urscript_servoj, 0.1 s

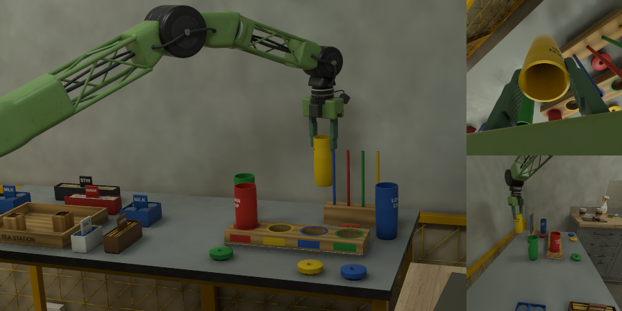R joints -10 63 47 0 69 -16, 1128 196 196, 1 0 -100, 44 -90 0, 56. Torso joints 727. Base. Camera 192 -1573 675, 34 91 -24, 93 -36 -5
servoj([-0.1812, 1.1032, 0.8275, 0.0014, 1.2039, -0.2773])
rq_move(117)
set_torso([0.727])
set_base([0.000, 0.000, 0.0000])

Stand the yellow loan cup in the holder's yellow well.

servoj([-0.1635, 1.0142, 0.9810, 0.0021, 1.1440, -0.2340])
rq_move(131)
set_base([0.000, 0.000, 0.0003])
